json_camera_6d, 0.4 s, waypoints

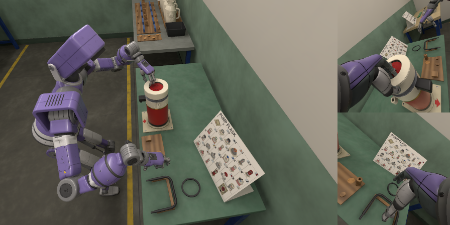R -63 263 960, 0 66 75, 95 -24 21, 96, tips 15 -9 124, 24 103 125, 6 103 126, -10 40 66. L -125 -191 1219, 10 72 69, -79 -36 49, 27, tips 15 -24 124, 24 -65 126, 7 -66 125, -10 -43 55. Base. Camera 1122, 0 -67 -75
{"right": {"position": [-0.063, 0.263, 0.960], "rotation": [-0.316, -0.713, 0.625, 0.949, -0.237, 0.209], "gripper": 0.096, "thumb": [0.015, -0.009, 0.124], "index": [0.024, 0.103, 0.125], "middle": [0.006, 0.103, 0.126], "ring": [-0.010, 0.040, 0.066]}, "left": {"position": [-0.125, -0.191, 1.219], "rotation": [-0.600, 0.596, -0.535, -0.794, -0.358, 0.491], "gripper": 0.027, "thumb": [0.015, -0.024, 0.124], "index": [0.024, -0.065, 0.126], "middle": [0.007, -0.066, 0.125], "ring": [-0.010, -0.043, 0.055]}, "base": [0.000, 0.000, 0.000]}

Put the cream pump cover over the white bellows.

{"right": {"position": [-0.063, 0.263, 0.960], "rotation": [-0.316, -0.714, 0.625, 0.949, -0.237, 0.209], "gripper": 0.096, "thumb": [0.015, -0.009, 0.124], "index": [0.024, 0.103, 0.125], "middle": [0.006, 0.103, 0.126], "ring": [-0.010, 0.041, 0.065]}, "left": {"position": [-0.125, -0.191, 1.218], "rotation": [-0.599, 0.596, -0.535, -0.794, -0.358, 0.492], "gripper": 0.033, "thumb": [0.016, -0.021, 0.124], "index": [0.024, -0.069, 0.126], "middle": [0.007, -0.069, 0.126], "ring": [-0.010, -0.043, 0.055]}, "base": [0.000, 0.000, 0.000]}
